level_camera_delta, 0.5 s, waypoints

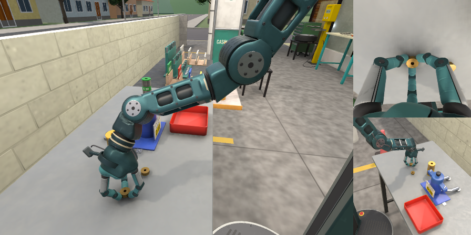R -142 444 362, 0 100 0, 73 0 69, 21, tips 0 -19 152, 16 10 152, -17 10 152. Base. Camera 461, 0 49 87, 100 -1 0

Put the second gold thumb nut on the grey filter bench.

R500503500500500500507t500497500i503501500m497502500 B500500500
